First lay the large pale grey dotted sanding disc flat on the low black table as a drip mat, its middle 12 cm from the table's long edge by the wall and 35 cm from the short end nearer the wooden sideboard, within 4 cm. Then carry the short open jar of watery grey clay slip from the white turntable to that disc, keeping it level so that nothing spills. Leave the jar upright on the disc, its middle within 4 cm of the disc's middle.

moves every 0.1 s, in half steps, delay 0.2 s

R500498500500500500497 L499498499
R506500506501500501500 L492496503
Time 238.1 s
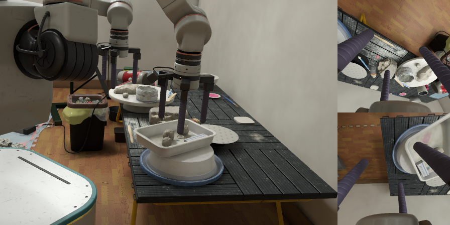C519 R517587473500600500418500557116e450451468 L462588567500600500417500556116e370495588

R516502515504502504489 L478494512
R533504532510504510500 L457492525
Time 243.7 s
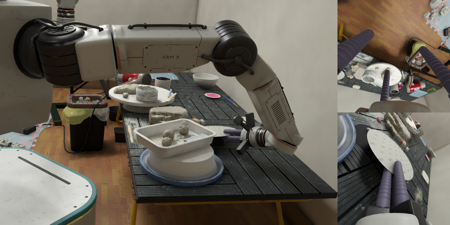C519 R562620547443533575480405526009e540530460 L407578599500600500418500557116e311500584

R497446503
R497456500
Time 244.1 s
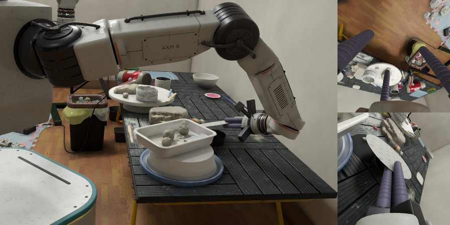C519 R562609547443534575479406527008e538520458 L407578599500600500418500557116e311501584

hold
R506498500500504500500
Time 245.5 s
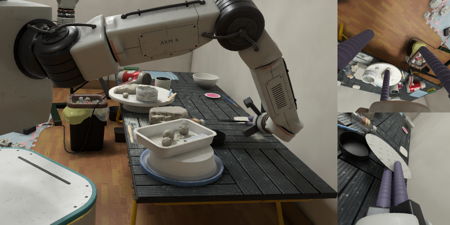C519 R584607548488534593496406534008e538514448 L407578599500600500418500557116e311501584

R528544499
R521534498
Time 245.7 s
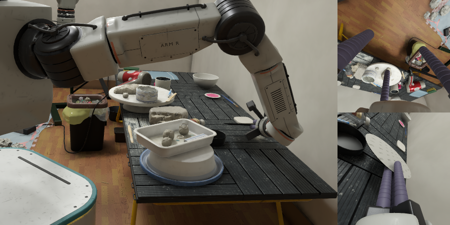C519 R589611548493534594499406534008e539517449 L407578599500600500418500557116e311501584

R513522498500500500522
R504510499
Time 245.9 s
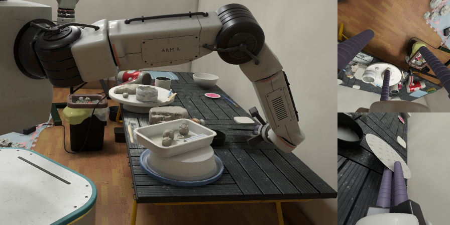C519 R592616548494534594499406534008e540522451 L407578599500600500418500557116e311501584

R500508497499502499532
R500514494496502499500e499502513
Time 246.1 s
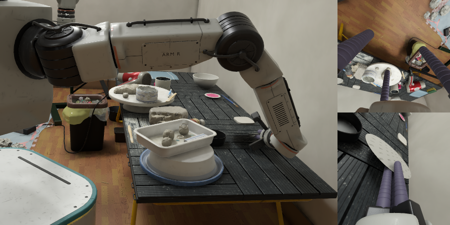C519 R594619548494534594499406534010e541526452 L407578599500600500418500557116e311501584

R498524490493500499503
R498528487490500499500
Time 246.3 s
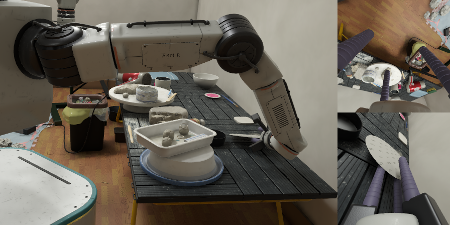C519 R594620548494534594499406534043e541526452 L407578599500600500418500557116e311501584

R501526482487500499504
R501516470487500499500
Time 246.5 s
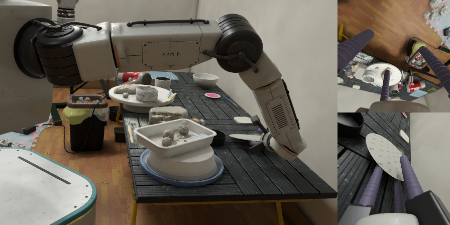C519 R594623547494537593498407537046e541527453 L407578599500600500418500557116e311500584

R502506460490500499506
R502500449490500499500
